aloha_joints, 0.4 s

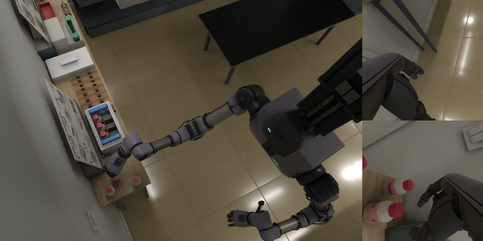R joints 33 10 79 20 -62 -54, 698 -345 999, 40 -33 -85, 74 66 9, 23, tips 15 21 124, 23 73 125, 5 43 74, -11 40 66, -27 38 59. L joints -24 24 128 -150 85 150, 241 205 872, -22 25 -94, -67 66 33, 96, tips 15 12 123, 26 -105 124, 5 -106 125, -16 -106 122, -40 -102 103. Torso joints 527. Base. Camera 633 24 2369, -25 -28 -93, -84 53 7
[-0.418, 0.416, 2.237, -2.623, 1.489, 2.617, 1.00, 0.015, 0.012, 0.123, 0.026, -0.105, 0.124, 0.005, -0.106, 0.125, -0.016, -0.106, 0.122, -0.040, -0.102, 0.103, 0.580, 0.177, 1.384, 0.343, -1.089, -0.936, 0.23, 0.015, 0.021, 0.124, 0.023, 0.073, 0.125, 0.005, 0.043, 0.074, -0.011, 0.040, 0.066, -0.027, 0.038, 0.059, 0.527, 0.000, 0.000, 0.000]

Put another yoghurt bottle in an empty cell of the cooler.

[-0.418, 0.417, 2.236, -2.621, 1.488, 2.618, 1.00, 0.015, 0.012, 0.123, 0.026, -0.105, 0.124, 0.005, -0.106, 0.125, -0.016, -0.106, 0.122, -0.040, -0.102, 0.103, 0.582, 0.140, 1.351, 0.318, -1.060, -0.949, 0.23, 0.015, 0.021, 0.124, 0.023, 0.073, 0.125, 0.005, 0.043, 0.074, -0.011, 0.040, 0.065, -0.027, 0.038, 0.059, 0.527, 0.000, 0.000, 0.000]
